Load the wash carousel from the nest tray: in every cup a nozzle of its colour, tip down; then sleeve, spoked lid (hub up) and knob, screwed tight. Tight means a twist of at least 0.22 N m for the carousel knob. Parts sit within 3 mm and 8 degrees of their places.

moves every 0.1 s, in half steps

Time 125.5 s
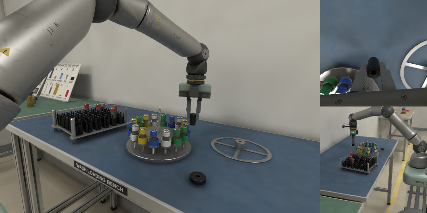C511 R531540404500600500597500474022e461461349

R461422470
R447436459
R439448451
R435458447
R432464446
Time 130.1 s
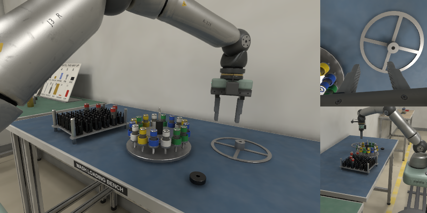C511 R555538380500600500597500474051e475462343

R564540501
R540534501
R519518502
R507506501
R500500500
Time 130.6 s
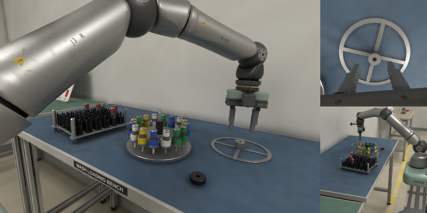C511 R565545380500600500597500474051e484470345

hold
R500502500
R503518501
R504538500
R503550501
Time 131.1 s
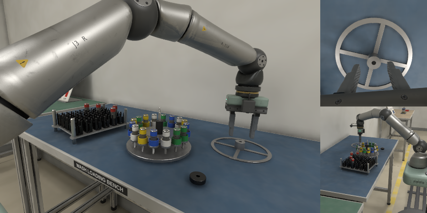C511 R566551380500600500597500474051e485472345

R500550500e502516514
R500538500
R500524500
hold
R500502500
